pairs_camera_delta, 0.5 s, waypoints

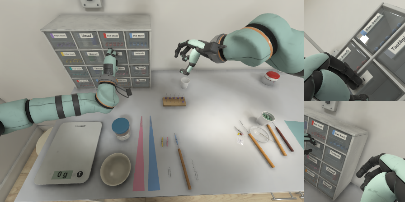R 83 -118 406, -53 47 70, -17 -87 46, 35, tips 13 7 93, 13 72 94, 5 37 62. L -153 -181 532, -3 -56 83, -1 83 56, 18, tips 13 -24 104, 18 -53 105, 4 -55 105. Camera 483, 1 -65 -76

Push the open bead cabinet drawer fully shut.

R: position x=-1 y=-1 z=+2 rotation rx=-0.1 ry=+0.0 rz=+0.0 grip=+1 thumb thumb_x=+0 thumb_y=+0 thumb_z=+0 index index_x=-1 index_y=+1 index_z=+0 middle middle_x=+0 middle_y=+0 middle_z=+0 | L: position x=+0 y=-1 z=+4 rotation rx=-0.4 ry=-0.1 rz=+0.0 grip=+5 thumb thumb_x=+0 thumb_y=+0 thumb_z=+0 index index_x=+1 index_y=-7 index_z=+2 middle middle_x=-1 middle_y=-2 middle_z=+0
